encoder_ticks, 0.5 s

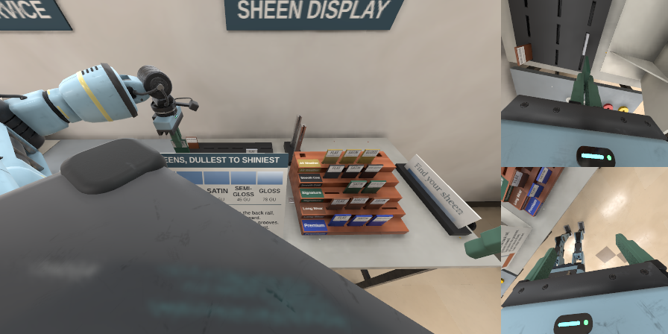R joints 115 56 -80 126 -68 103 -107, 317 -235 345, 0 0 -100, 1 -100 0, 110. L joints 104 91 -94 108 -90 91 -38, 336 521 205, 0 0 -100, -83 -56 0, 5. Torso joints 514. Base. Head 33 47. Camera 83 44 588, 57 37 -73, 55 -83 0
3354,2688,1143,3486,1277,3223,832,110,3232,3078,976,3281,1027,3087,1611,5,514,0,0,2048,2429,2585

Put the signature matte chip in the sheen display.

3355,2688,1144,3487,1277,3223,833,110,3335,2898,968,3324,1105,3155,1840,0,513,0,0,2048,2429,2585
